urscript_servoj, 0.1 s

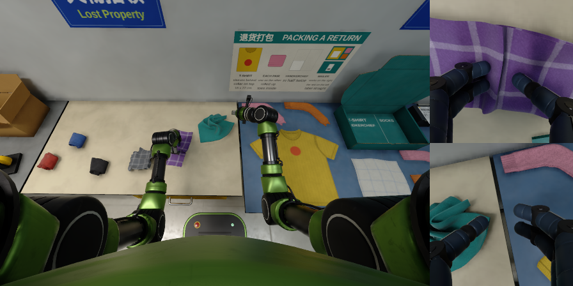R joints -3 8 99 37 -68 84, 654 -149 970, 61 -8 -79, -13 -99 0, 28, tips 0 -24 145, 12 22 146, -12 22 146. L joints 1 0 91 9 -51 165, 529 213 817, 0 0 -100, 98 -18 0, 24, tips 0 21 145, 12 -21 146, -12 -20 146. Torso joints 708. Base. Head 0 62. Camera 97 0 1695, 47 0 -88, 0 -100 0
servoj([-0.0463, 0.1373, 1.7282, 0.6378, -1.1841, 1.4684]) # right
rq_move(197) # right
set_thumb([0.000, -0.024, 0.145]) # right
set_index([0.012, 0.022, 0.146]) # right
set_middle([-0.012, 0.022, 0.146]) # right
servoj([0.0143, -0.0086, 1.5902, 0.1653, -0.8968, 2.8862]) # left
rq_move(206) # left
set_thumb([0.000, 0.021, 0.145]) # left
set_index([0.012, -0.021, 0.146]) # left
set_middle([-0.012, -0.020, 0.146]) # left
set_torso([0.708])
set_base([0.000, 0.000, 0.0000])
set_head([0.0001, 1.0836])

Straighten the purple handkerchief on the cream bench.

servoj([-0.0465, 0.1385, 1.7271, 0.6374, -1.1844, 1.4690]) # right
rq_move(198) # right
set_index([0.012, 0.023, 0.146]) # right
servoj([0.0149, -0.0085, 1.5818, 0.1671, -0.8934, 2.8843]) # left
rq_move(219) # left
set_thumb([0.000, 0.017, 0.145]) # left
set_index([0.012, -0.017, 0.147]) # left
set_middle([-0.012, -0.016, 0.147]) # left
set_base([0.000, 0.000, -0.0002])
set_head([0.0028, 1.0831])
